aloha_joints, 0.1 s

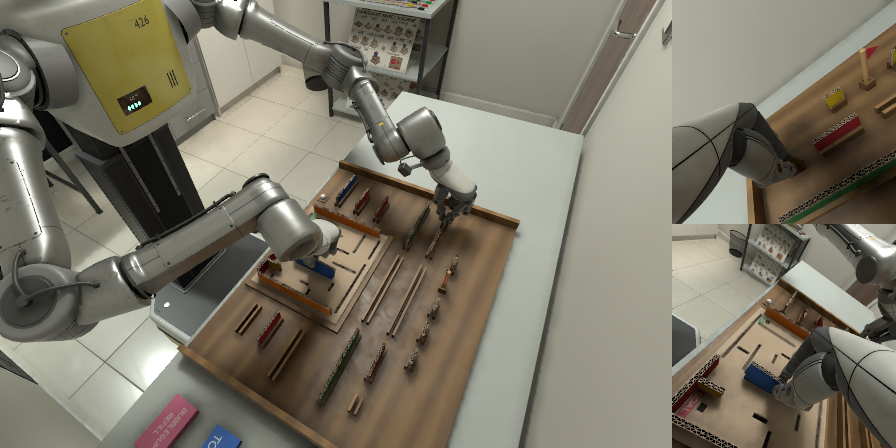R joints 52 41 -53 104 84 -71 -26, 581 -73 62, -8 -8 -99, -1 100 -8, 0, tips 17 42 134, 18 59 135, 7 49 68, -11 47 60. L joints 52 37 -55 80 33 -64 55, 791 198 47, 0 0 -100, -100 0 0, 0, tips 17 -39 135, 18 -56 136, 7 -47 78, -11 -44 70. Torso joints 725. Base. Camera 865 -427 698, -35 55 -76, 86 50 -3
[0.907, 0.638, -0.959, 1.403, 0.579, -1.115, 0.952, 0.00, 0.017, -0.039, 0.135, 0.018, -0.056, 0.136, 0.007, -0.047, 0.078, -0.011, -0.044, 0.070, 0.903, 0.712, -0.927, 1.815, 1.461, -1.238, -0.459, 0.00, 0.017, 0.042, 0.134, 0.018, 0.059, 0.135, 0.007, 0.049, 0.068, -0.011, 0.047, 0.060, 0.725, 0.000, 0.000, 0.000]

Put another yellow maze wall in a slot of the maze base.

[0.907, 0.638, -0.959, 1.404, 0.579, -1.116, 0.952, 0.00, 0.018, -0.055, 0.129, 0.020, -0.047, 0.131, 0.007, -0.047, 0.075, -0.011, -0.044, 0.067, 0.896, 0.711, -0.919, 1.806, 1.470, -1.227, -0.476, 0.00, 0.018, 0.055, 0.130, 0.020, 0.047, 0.131, 0.007, 0.049, 0.067, -0.011, 0.047, 0.060, 0.725, 0.000, 0.000, 0.000]
